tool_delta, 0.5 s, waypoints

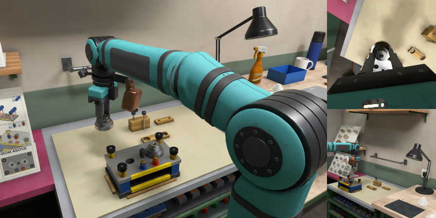R -186 407 726, -7 100 2, 26 0 96, 40. Camera 601, 2 45 89, 100 -4 0

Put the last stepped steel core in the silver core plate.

R393446527500500500460
